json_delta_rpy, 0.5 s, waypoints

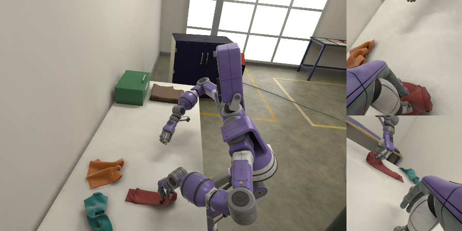R 401 -120 83, 15 31 -94, 40 85 34, 36, tips 15 21 124, 21 72 125, 4 72 125, -13 72 122. L 365 265 56, -12 13 -98, -63 75 18, 3, tips 15 -35 125, 21 -52 126, 3 -54 124, -13 -49 122. Base. Camera 387 968 991, -1 -84 -54, -99 -5 9

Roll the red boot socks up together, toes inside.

{"right": {"position": {"x": -0.1, "y": 0.1, "z": -0.1}, "grip": 0.38, "thumb": {"thumb_x": -0.1, "thumb_y": 0.1, "thumb_z": 0.0}, "index": {"index_x": -0.5, "index_y": 0.5, "index_z": 0.4}, "middle": {"middle_x": 0.0, "middle_y": -0.1, "middle_z": 0.0}}, "left": {"position": {"x": 9.1, "y": -7.6, "z": 15.0}, "rotation": {"roll": 10.8, "pitch": 10.0, "yaw": 8.9}, "grip": 0.00, "thumb": {"thumb_x": 5.5, "thumb_y": -39.9, "thumb_z": -20.0}, "index": {"index_x": -2.1, "index_y": 23.9, "index_z": -11.9}, "middle": {"middle_x": 1.5, "middle_y": 9.0, "middle_z": -4.2}, "ring": {"ring_x": 0.8, "ring_y": 0.7, "ring_z": -0.4}}, "base": {"forward": 0.1, "left": -0.1, "turn_left": 0.0}}
